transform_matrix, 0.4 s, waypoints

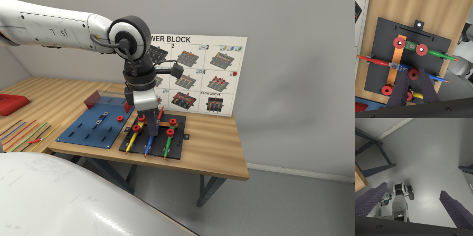R 331 -328 186, 0 0 -100, -36 -93 0, 128. L 338 218 54, 0 0 -100, -75 -66 0, 24. Base. Camera 143 34 365, 63 30 -71, 43 -90 0
right matrix: 0.931 -0.364 0.001 0.331 -0.364 -0.931 0.000 -0.328 0.001 -0.001 -1.000 0.186; gripper: 0.128
left matrix: 0.664 -0.747 0.000 0.338 -0.747 -0.664 -0.001 0.218 0.001 0.001 -1.000 0.054; gripper: 0.024
base: 0.000 0.000 0.000

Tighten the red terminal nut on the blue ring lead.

right matrix: 0.937 -0.350 0.001 0.331 -0.350 -0.937 -0.001 -0.328 0.001 0.000 -1.000 0.186
left matrix: 0.661 -0.750 0.000 0.339 -0.750 -0.661 -0.001 0.218 0.001 0.000 -1.000 0.052; gripper: 0.039
base: 0.000 0.000 -0.001
